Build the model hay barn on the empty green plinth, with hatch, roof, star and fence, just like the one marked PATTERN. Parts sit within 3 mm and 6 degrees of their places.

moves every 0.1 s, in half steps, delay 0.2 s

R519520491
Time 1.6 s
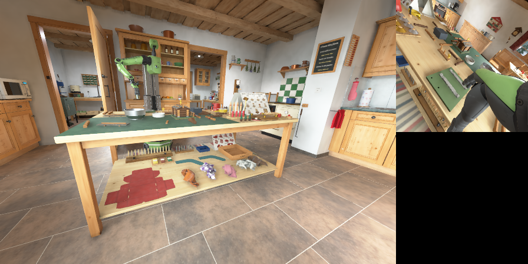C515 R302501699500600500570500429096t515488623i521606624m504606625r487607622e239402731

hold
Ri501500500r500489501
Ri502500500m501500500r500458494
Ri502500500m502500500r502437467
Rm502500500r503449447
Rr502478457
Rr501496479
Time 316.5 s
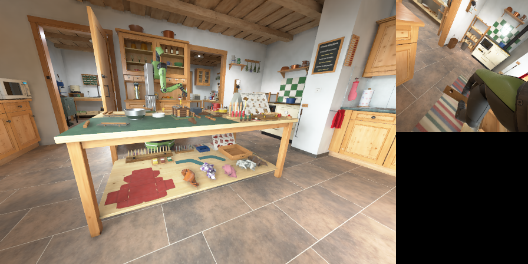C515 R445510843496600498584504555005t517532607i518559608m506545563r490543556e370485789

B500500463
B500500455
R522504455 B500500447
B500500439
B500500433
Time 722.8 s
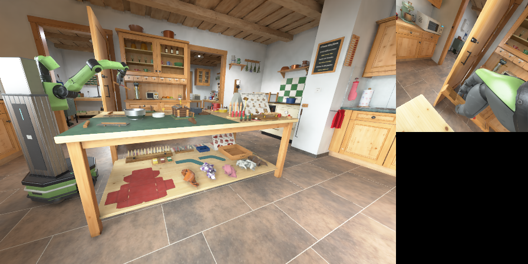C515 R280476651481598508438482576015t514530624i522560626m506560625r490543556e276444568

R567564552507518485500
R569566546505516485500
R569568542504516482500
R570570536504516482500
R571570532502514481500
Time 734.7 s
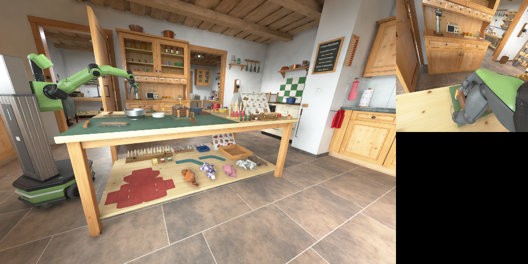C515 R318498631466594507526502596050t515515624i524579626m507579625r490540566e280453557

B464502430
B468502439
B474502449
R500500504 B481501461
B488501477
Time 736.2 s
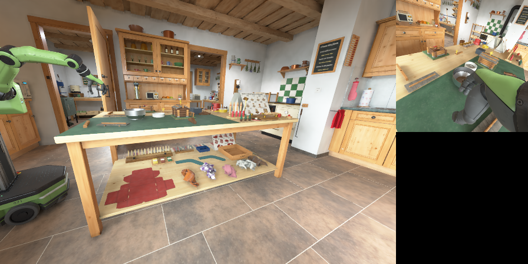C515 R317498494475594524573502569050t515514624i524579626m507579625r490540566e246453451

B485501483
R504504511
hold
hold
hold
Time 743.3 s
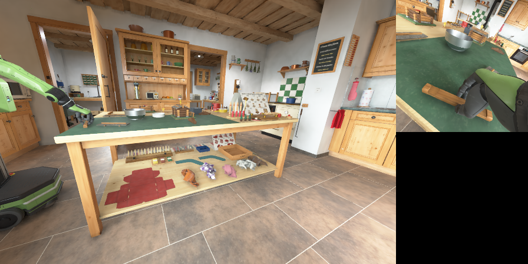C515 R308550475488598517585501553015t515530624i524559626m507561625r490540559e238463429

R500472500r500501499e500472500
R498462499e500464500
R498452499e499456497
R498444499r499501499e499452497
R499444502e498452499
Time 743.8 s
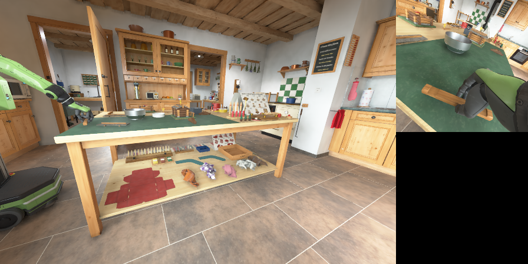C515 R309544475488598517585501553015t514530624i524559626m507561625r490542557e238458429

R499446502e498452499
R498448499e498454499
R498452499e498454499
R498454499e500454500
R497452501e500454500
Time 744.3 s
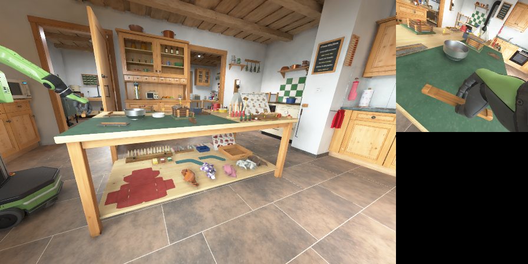C515 R309529475488598518584501554015t514530624i524559626m507561625r489543556e238443429

R498450499e500454500
R498452499e500454500
R498452499e500454500
R497454501e500454500
R497450501e500454500
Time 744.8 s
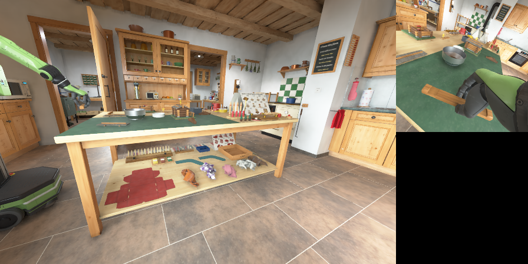C515 R309518475488598518584501554015t514530624i524559626m507561625r489543556e238433429

R498452499e500454500
R500450500t503517495i497488496e500454500
R498452499e500454500
R498456499e500456500
R498464499e502458501
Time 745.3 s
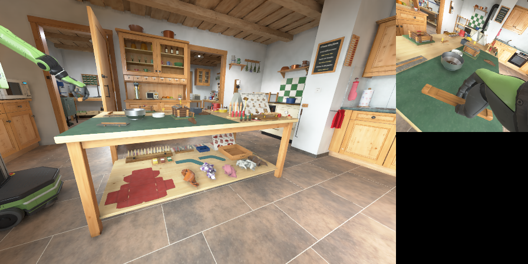C515 R309504475488598518584501554015t515530624i524559626m507561625r489543556e238418429

R498474499e501468503
R499486502
hold
R502498501
hold
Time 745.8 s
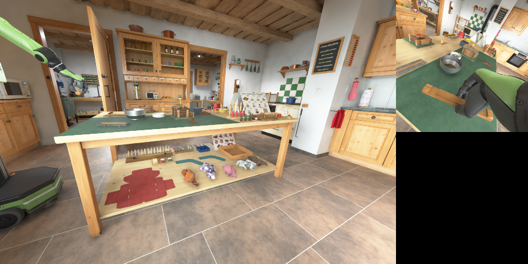C515 R308498475488598517585501553015t515530624i524559626m507561625r489543556e238411429

hold
hold
B500500504
Rm499494498 B500500515
B500500532
R498500504 B500500549
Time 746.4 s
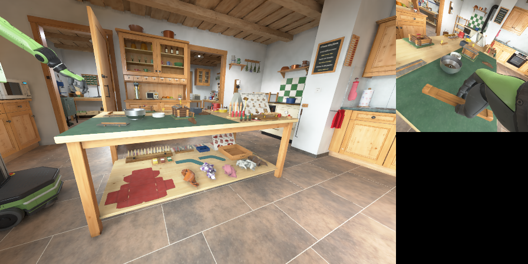C515 R309498475488598517584501554015t515530624i524559626m507561625r489543556e238411429

R499500506 B500500561
R499498506 B500500568
R498498504 B500500571
B500500569
B500500563
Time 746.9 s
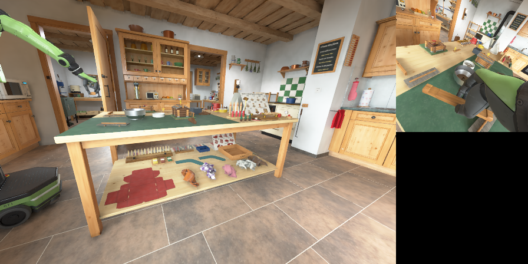C515 R307498508485598515574501568015t515530624i523559626m506561625r489543556e246411450

B500500552
B500500538
R502498496 B500500521
B502500508
R502500495 B508500504
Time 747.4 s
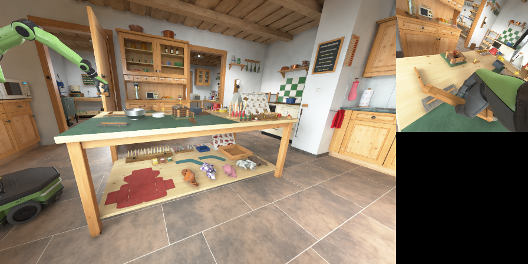C515 R297498545483598511558501581015t515530624i523559626m506561625r489543556e249411476

B518500509
B529500515
B538501521
R499502506 B546501526
R498500504 B553501530
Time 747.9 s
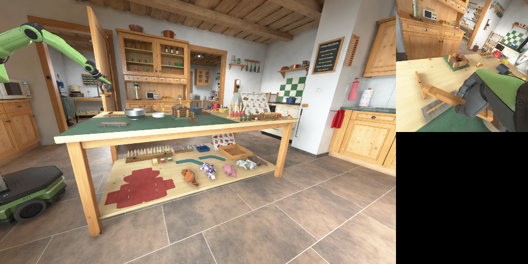C515 R299497559482598511554501584015t515530624i523559626m506561625r489543556e255411492

Ri498487495m500495498 B560502533
B565502537
R499502506 B569502538
B571503540
B572503542
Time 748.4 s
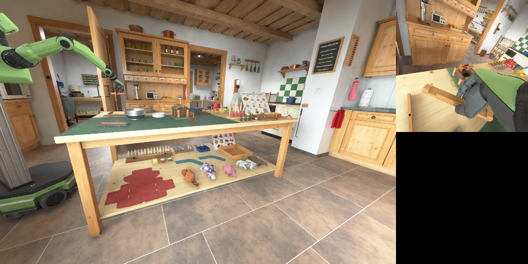C515 R302498606481598508544501590015t514530624i524559626m506561625r489543556e268411536

B571503539
B569502537
B565502536
B560502534
B554502531
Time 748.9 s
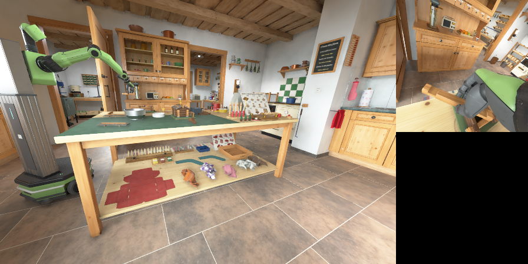C515 R300498659480598506531501595015t514530624i524559626m506561625r489543556e274411579

B547502526
B539501521
R500496496 B530501516
R502496495 B520501510
B510500505
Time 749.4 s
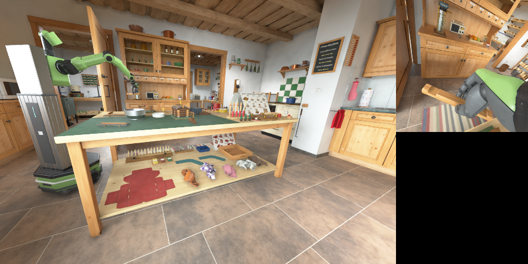C515 R293498701480598503521501598015t514530624i524559626m506561625r489543556e276411618

hold
hold
hold
hold
hold
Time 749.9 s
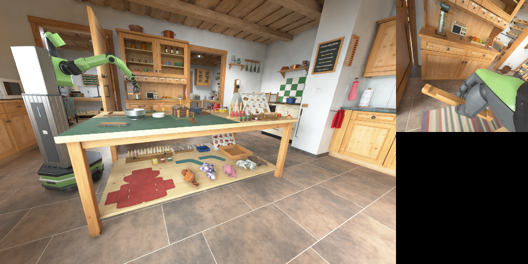C515 R292497707479598503519501598015t514530624i524559626m506561625r489543556e276411625

hold
hold
R508492501503502499500
R517486506508506497500
R534472511514510493500
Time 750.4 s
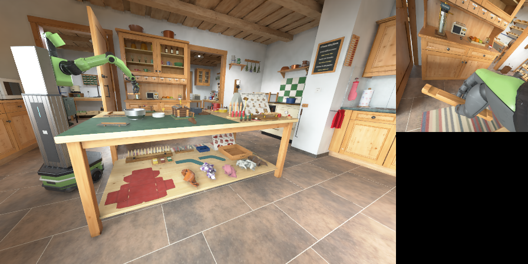C515 R291497708479598503519501598015t514530624i524559626m506561625r489543556e276411625

R549460513519514491500
R565448512525518489500
R573442509527520488500
R576440506529522489500
R578440502529524489500
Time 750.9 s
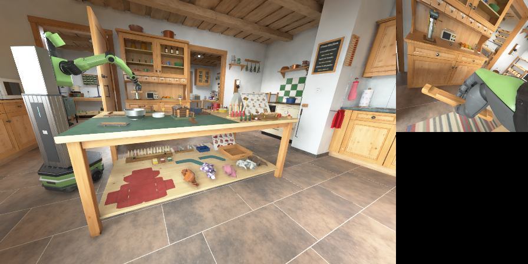C515 R302489711486597519528486595015t514530624i524559626m506561625r489543556e278411620

R579440496527526488500
R579440490527526488500
R580440483526526490500
R580442479526528490500
R578446473526528490500
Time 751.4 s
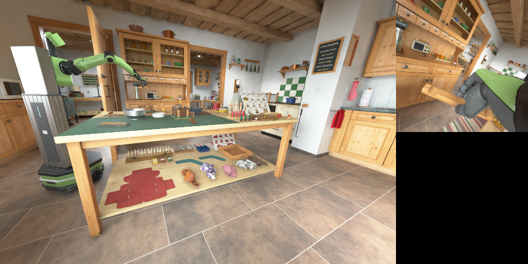C515 R325472712505589546546457578015t514530624i524559626m506561625r489543556e283414608

R576448466526528492500
R576452462525530494500
R574456457523530493500
R572460451523532493500
R572464447522532495500
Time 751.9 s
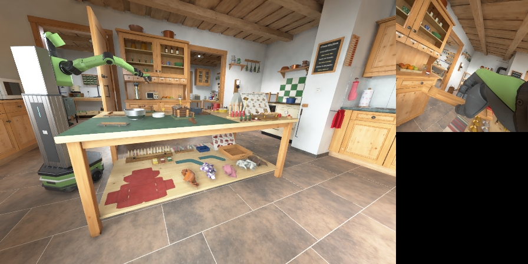C515 R345458705523577560558440554015t514530624i524559626m506561625r489543556e286419600

R569470443521532496500
R566474440521532498500
R564480436521534498500
R559488432520534500500
R555494431519534502500
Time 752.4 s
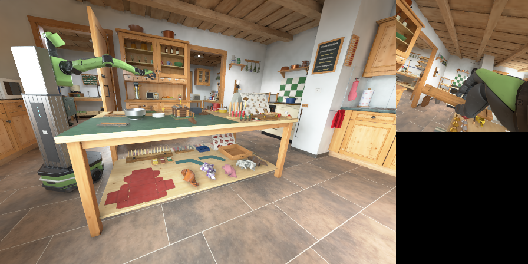C515 R365449691544563565567429523015t514530624i524559626m506561625r489543556e288426593

R553500430519534502500t503516496
R549506430518534504500
R543514429517536506500
R539520432516536507500
R535526432514534508500
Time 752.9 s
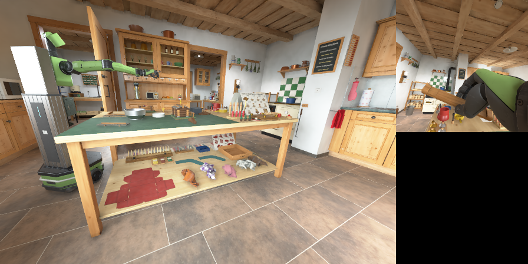C515 R382448671563552557570430486015t514529625i524558626m506560625r489543556e290440587

R528534432513534510500
R523542434514536513500e499542502
R516548439514534513500e498548504
R509560445512534516500
R506558448511534516500
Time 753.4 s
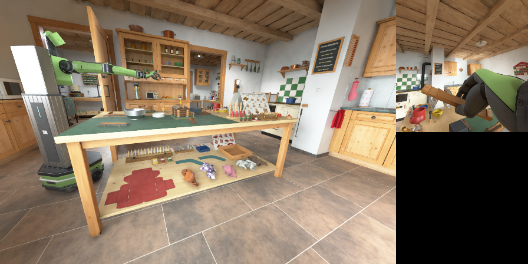C515 R390455654574552544567439458015t514529625i524558626m506560625r489543556e290446587

R497564453509532519500
R489568460508530521500
R482572468510530522500
R474576475509530524500
R469576482508528526500
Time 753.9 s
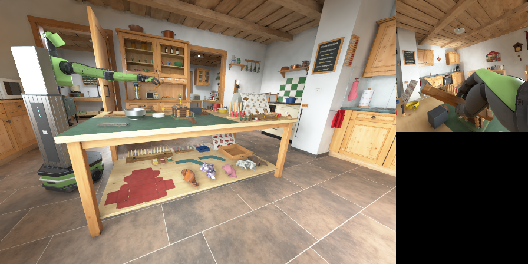C515 R391473640575561527560455434015t514529625i524558626m506560625r489543556e289459590

R461576489505526528500
R455576497505524528500
R447574507506524531500
R441572515505522533500
R433568523503520532500
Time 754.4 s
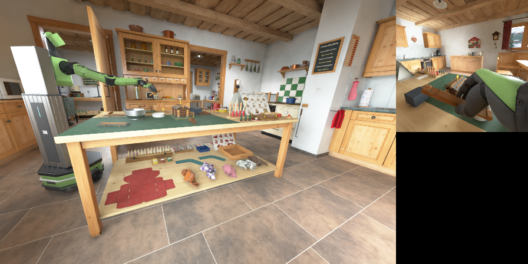C515 R382493636564576514550473418015t514529625i524558626m506560625r489543556e286469597

R428564529502518534500
R423558535501516536500
R418552542501514536500
R413546547501512536500
R417542548501510531500
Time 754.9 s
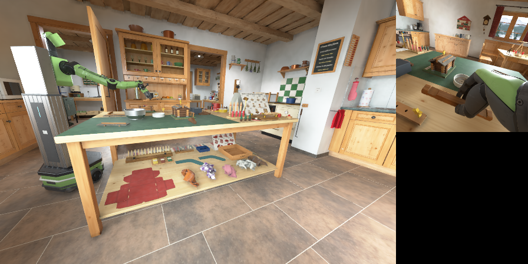C515 R363512642540591508540490409015t514529625i524558626m506560625r489543556e281477609

R432546540501506522500
R450550528500504511500
R474544515502502501500t504517495m500496499
R491532505502500496500
R498518499
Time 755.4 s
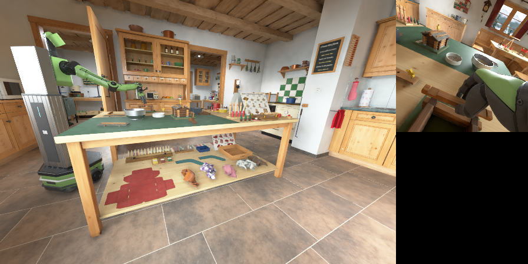C515 R343526653519598506534499406015t514529625i524558626m506560625r489543556e274483620

hold
hold
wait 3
R503498499
hold
hold
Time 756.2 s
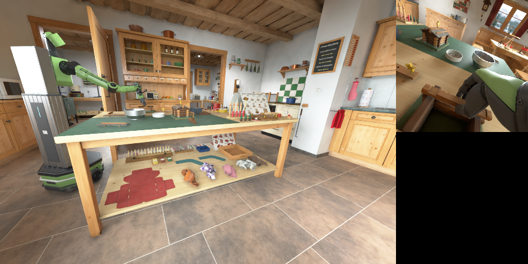C515 R343529653521598506534499406015t514529625i524558626m506561626r489543556e274485619

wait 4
R501504498500504500500
R501508498502506501500
hold
R500502500
R500500500
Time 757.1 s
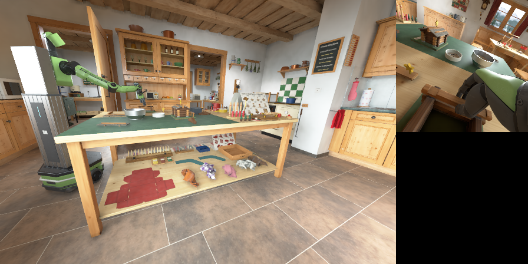C515 R343530653521598506532500405015t514529625i524558626m506561626r489543556e274484620

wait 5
R500504500
R500510500501500503500
R500512500
R499508502
R500506500
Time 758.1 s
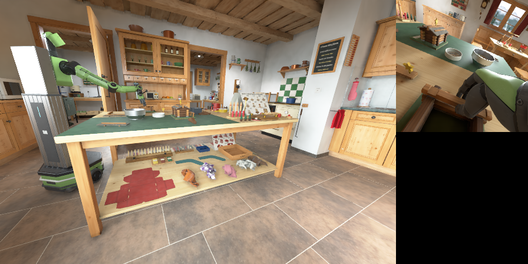C515 R343532653520598507531500405015t514529625i524558626m506560626r489543556e273484621

R500502500
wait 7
Rt502509498i499494498m500498499
Rt500501500i500499500m500499500
Rt500498500i500502500m500502500
Rt500497500i500503500m500503500
Rt500497500i500504500m500504500
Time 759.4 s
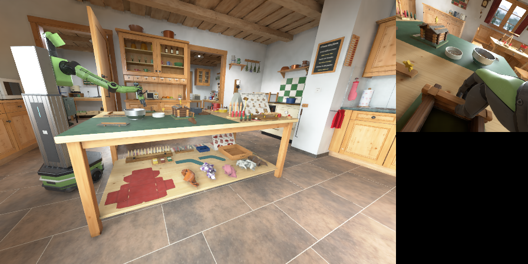C515 R343533653520598507531501405018t514528625i524560626m506561626r489543556e273484621

Rt500494500i500510500m500508500r500499502
Rt501496500m500507500r500499505
Rt501498499r500499506
Rr501499506
Rr501499505
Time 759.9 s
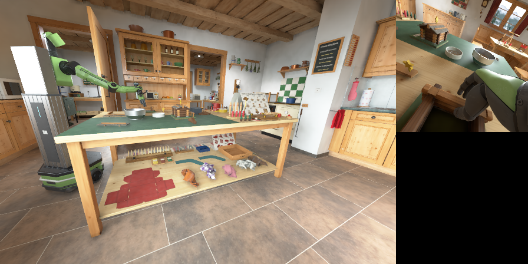C515 R343533653520598507531501405033t515522625i524570626m506570626r489542560e273484621

Rt500501500m500500499
Rr500499502
R500494500
R499484502r500500501
R499466502
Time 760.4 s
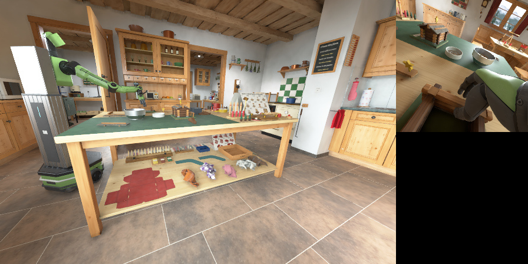C515 R343533653520598507531501405032t515523624i524570626m506570625r490540565e273484621

R500450500499500502500
R501446498498500504500
R501456498
R500474500
R500488500
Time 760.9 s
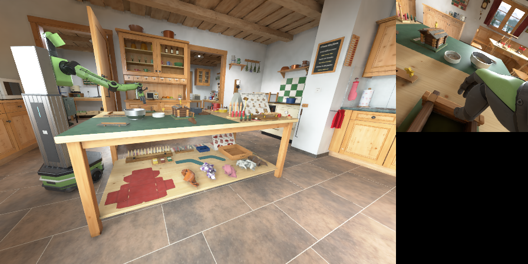C515 R344522653518598506531500405032t515524624i524570626m506570625r490540566e275480621

hold
hold
hold
R495500506499496502500t500492500i500508499m500508500
R492498514499492502500t500491500i500509499m500509500
R486498527501484503500
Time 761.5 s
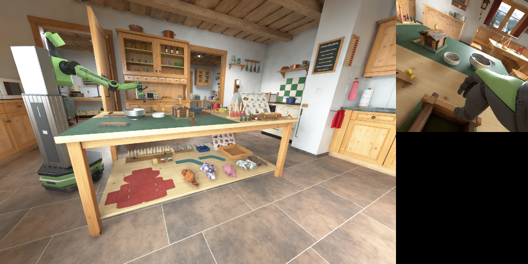C515 R344520653518598506532500405032t515523624i524571626m506570625r490540566e276480621

R479500537500476504500
R472500549499470506500
R466498555501466507500
R463496558502464505500
R459496556500462504500
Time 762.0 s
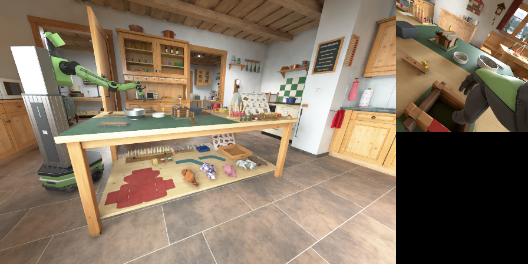C515 R338520662512599509549502413050t515515624i524579625m506579625r490540566e274482622

R458496554500462504500
R457494553499464506500
R456494550500464504500
R454492549500464504500
R452492549498462504500
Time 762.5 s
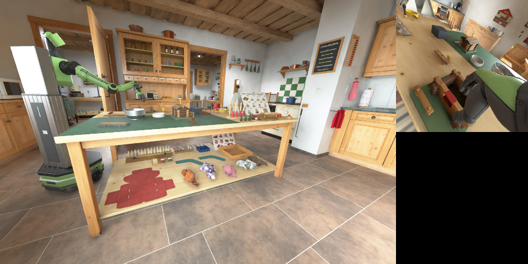C515 R327519676504599512575505434050t515515624i524579625m506579625r490540566e270487624

R451492546499462502500
R449494545499462502500
R448494542499464502500
R445494539499464502500
R442496536497462501500
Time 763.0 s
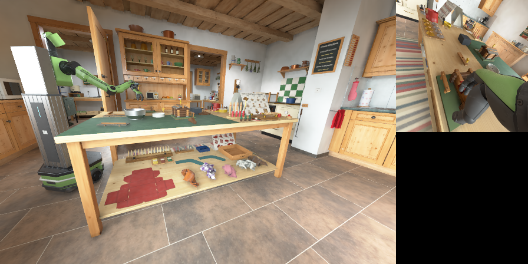C515 R314517688498599511593506463050t515515624i524579625m506579625r490540566e266491626

R439500534497462501500
R438502531497464501500
R437502529497464501500
R436502526497462501500
R433506523497462501500
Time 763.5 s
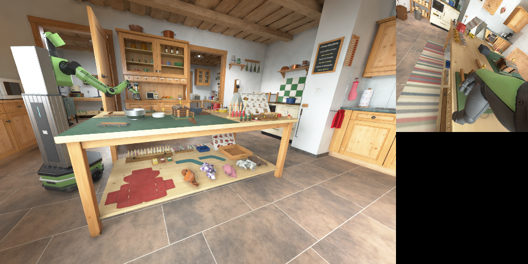C515 R297517697494600507600506499050t515515624i524579625m506579625r490540566e259498628

R430508519497464501500
R429508516497464501500
R428508514496462500500
R427510511498462499500
R426512508498462499500
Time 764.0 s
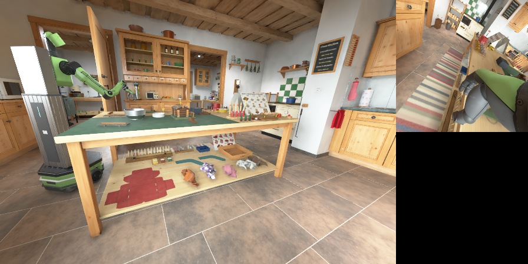C515 R279519701493600501594506532050t515515624i524579625m506579625r490540566e251504628

R423512505497464501500
R422512502497464501500
R422514498498462499500
R422514493498462499500
R419514490497464501500
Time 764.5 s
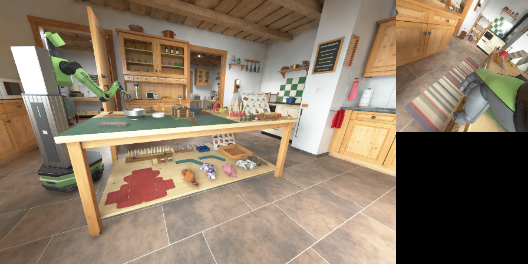C515 R260522701494600497578507562050t515515624i524579625m506579625r490540566e241512625

R418514487497464501500
R419512485500462500500
R420510482502462501500
R420508477503464499500
R419504475503464499500
